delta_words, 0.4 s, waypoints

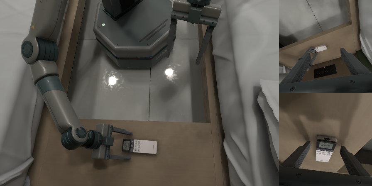R -106 825 74, 61 79 -4, 7 0 100, 90. L 109 537 333, -16 85 -50, 95 0 -30, 90. Camera 849, -6 93 36, 100 7 0

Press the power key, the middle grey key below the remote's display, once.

R left 19 up 77 away 1 tipaway 0 L right 0
